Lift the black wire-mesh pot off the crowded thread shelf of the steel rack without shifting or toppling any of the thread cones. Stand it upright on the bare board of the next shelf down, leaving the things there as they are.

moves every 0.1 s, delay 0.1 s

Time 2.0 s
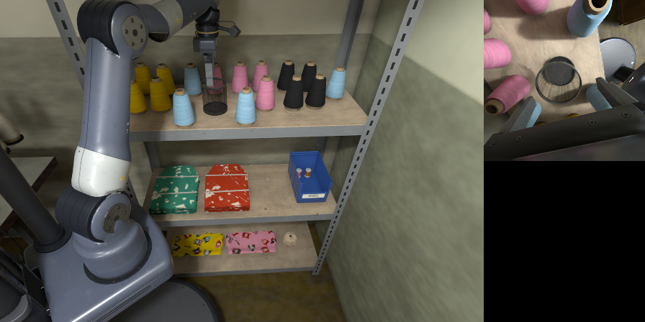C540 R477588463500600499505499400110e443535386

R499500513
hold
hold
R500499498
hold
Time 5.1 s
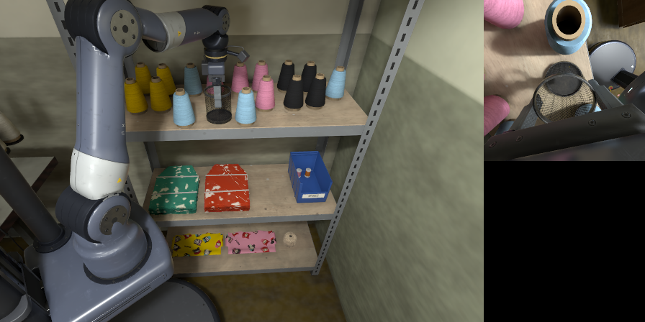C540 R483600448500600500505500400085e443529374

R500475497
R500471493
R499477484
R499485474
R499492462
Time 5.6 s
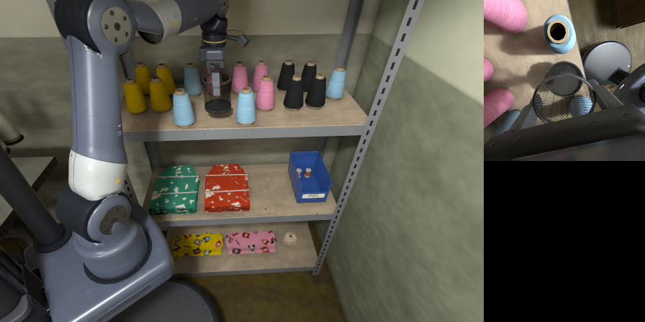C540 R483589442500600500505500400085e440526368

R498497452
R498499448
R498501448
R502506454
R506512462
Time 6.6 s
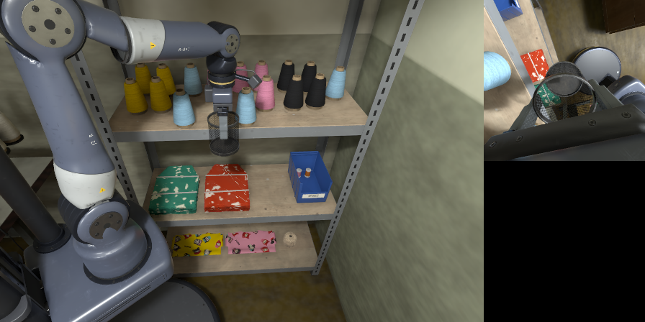C540 R493607407500600500505500400085e435522352

R527544499
R527545499
R526544500
R527544500
R527543500
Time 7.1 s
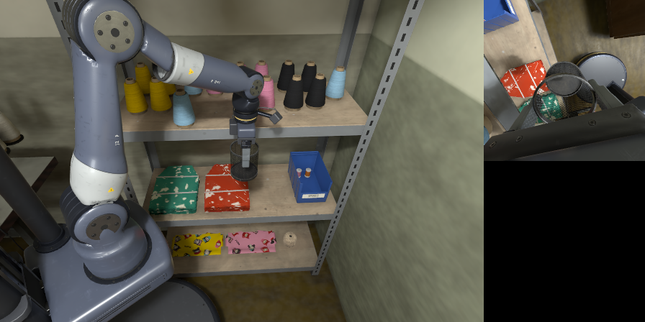C540 R508632407500600499506500400085e452528363

R525542500
R522537500
R517528499
R511517499
R504507499
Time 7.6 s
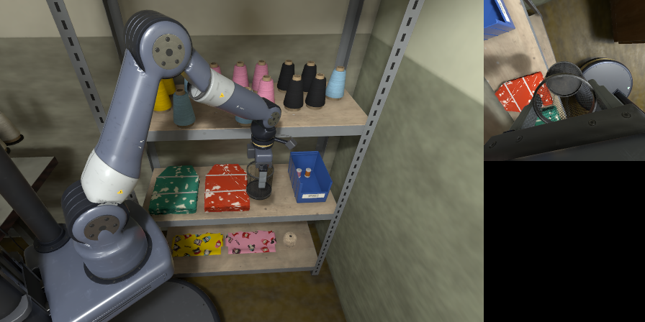C540 R519651407500600500506500400085e466537370

R501501499
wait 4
R499499500
hold
R499499500
hold
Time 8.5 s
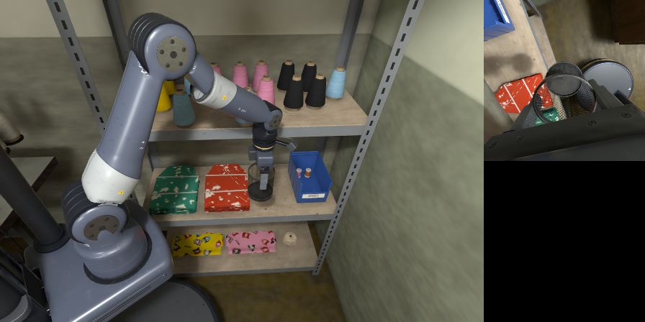C540 R519651407500600500505500400085e467537370

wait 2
R500502499e500503499
R500507499e500508499
R499513499e500514499
R499518499e500519500
R500523500e501522501
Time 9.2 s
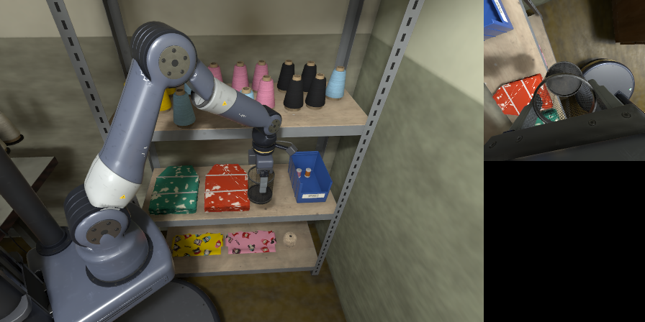C540 R519657407500600500505500400085e467543370

R500525500e502523501
R499524499e502522501
R499519499e500520499
R500518499e499519499
R500519499e500520499
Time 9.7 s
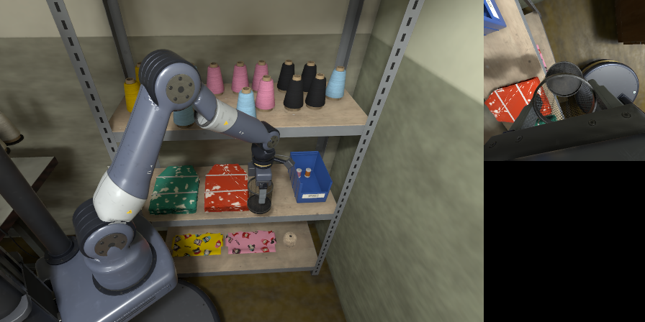C540 R519670407500600500505500400085e467555371

R499520499e500520500
R499518499e499519499
R500518499e500520499
R500518500e500520499
R500520500e500521500
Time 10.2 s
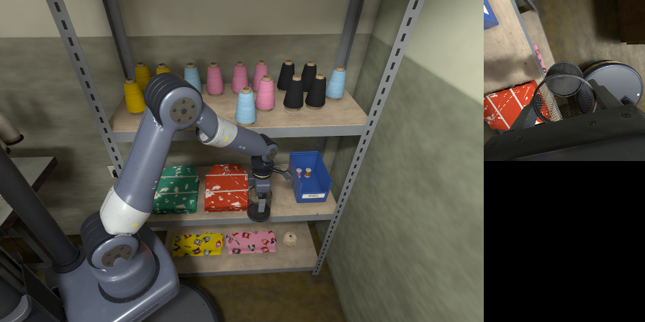C540 R519681407500600500505500400085e467566371

R499520499e500521500
R499520499e500520499
R500519499e500520499
R500518500e500520499
R500516500e499519499
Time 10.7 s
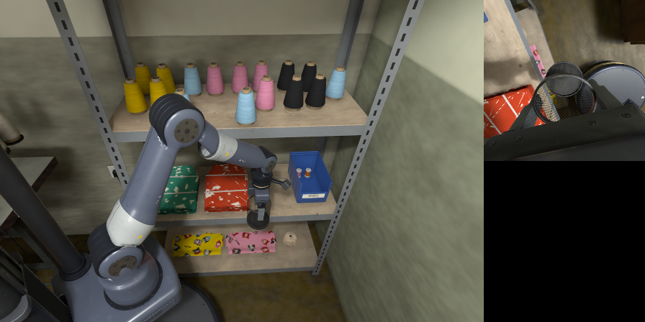C540 R519693407500600500505500400085e467578371

R499512499e497516498
R499506499e498510498
hold
hold
hold
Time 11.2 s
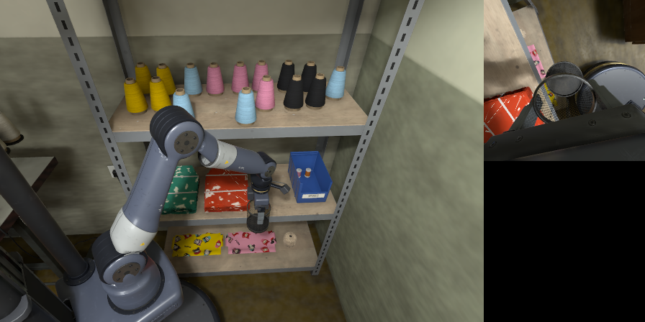C540 R519696407500600500505500400085e466582370

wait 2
R504502504
R510506510
R518510518
R524514525
R527517531
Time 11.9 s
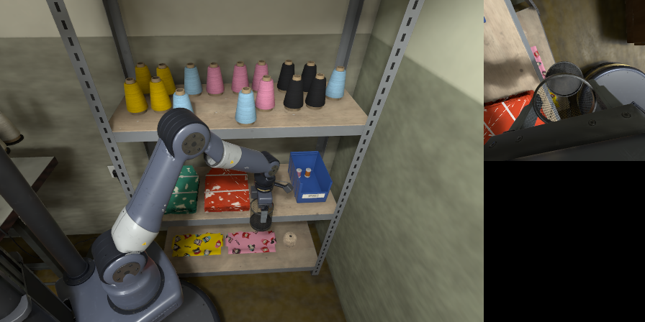C540 R525699413500600499505499400085e473589376

R528518534
R526518538
R522517540
R513514541
R505513541
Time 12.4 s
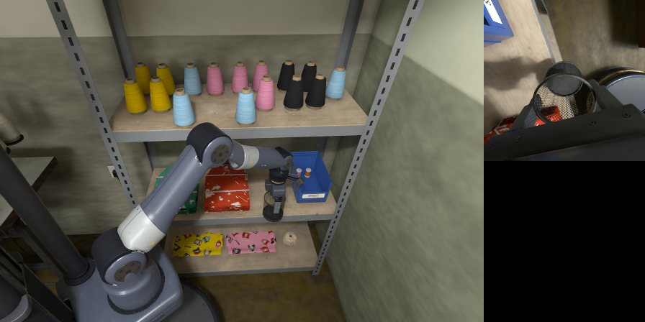C540 R538709434500600499505499400085e483608390

R500513535
R499514524
R499514513
R499513505
R499507501
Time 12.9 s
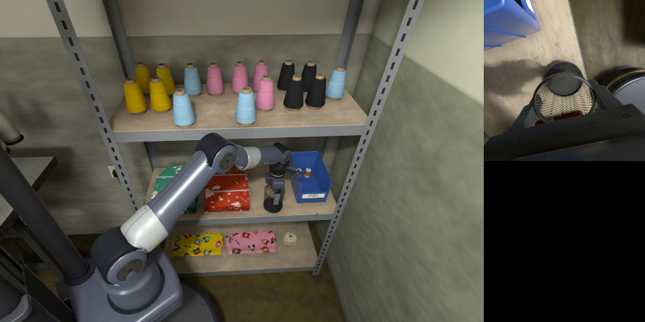C540 R538717448500600499505499400085e484619397

hold
R499504499
hold
R499504499500500500525
R499502499
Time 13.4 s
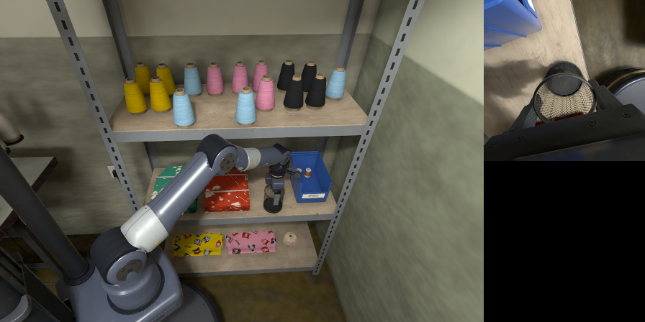C540 R538718448500600499505499400091e485619397

R500497499
R500495499
R500496499501500500500
R499495499503500500500
R499492499506500500500
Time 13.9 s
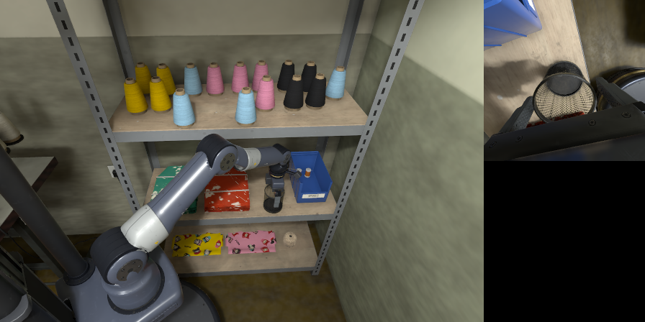C540 R538717448500600502505502400110e484617396

R500488499510500501500
R500483499514500501500
R500483497514500501500
R500485493512500501500
R501489481508500500500
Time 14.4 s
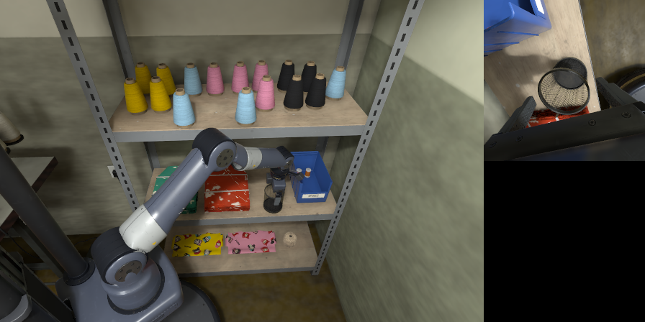C540 R538709447498597523505524403110e484607388

R502490470505500500500
R502492460
R502493453
R502494452
R502494455
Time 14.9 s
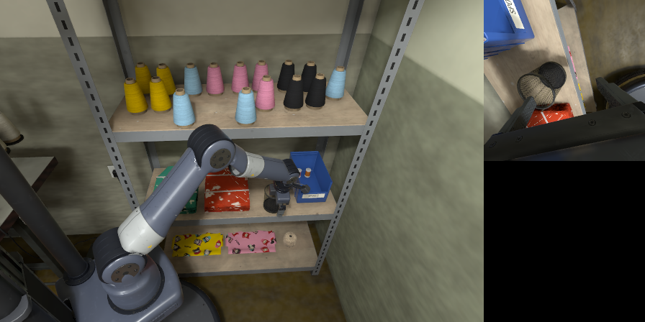C540 R540705425498596528505528404110e483597375

R502495464
R501497476
R500498488
hold
hold
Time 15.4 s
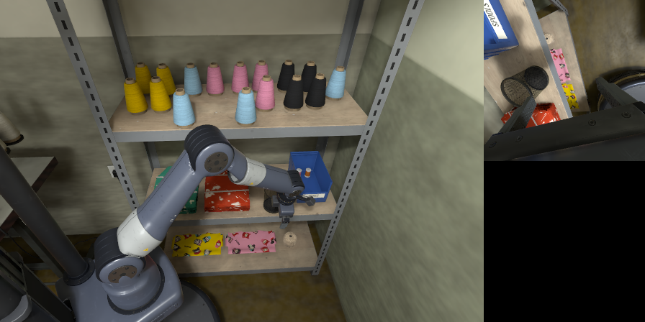C540 R540704414498596528505528404110e483594369

hold
hold
hold
hold
hold
